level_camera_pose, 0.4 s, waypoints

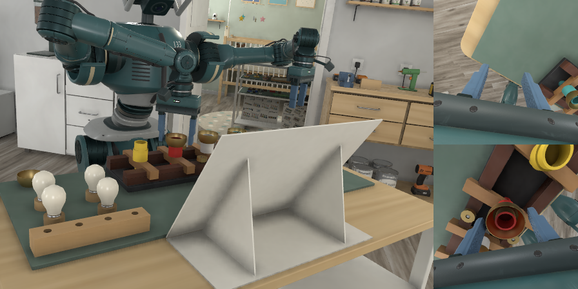R -77 332 1080, 0 100 0, -99 0 16, 70. L 289 254 1345, 0 100 -1, -57 -1 -82, 56. Base. Camera 444, 3 30 95, 100 -10 0
R481583520500600500401500516070 L572564586500600499443499418056 B500500500

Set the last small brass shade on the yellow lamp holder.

R478576518500600500401500516070 L572563586
